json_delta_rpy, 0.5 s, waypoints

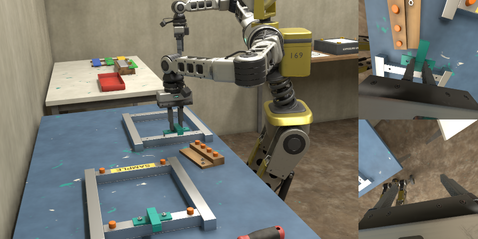R 403 -405 228, 0 0 -100, 0 -100 0, 110. L 364 334 89, -1 0 -100, 94 33 -1, 19. Base. Camera 221 1638 533, 10 -95 -31, -100 -9 -5

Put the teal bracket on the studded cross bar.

{"right": {"position": {"x": 0.0, "y": -0.2, "z": -0.1}}, "left": {"position": {"x": 21.2, "y": -67.3, "z": -17.1}, "rotation": {"roll": -0.4, "pitch": -0.3, "yaw": -0.4}, "grip": 0.01}, "base": {"forward": -0.1, "left": 0.0, "turn_left": 0.0}}
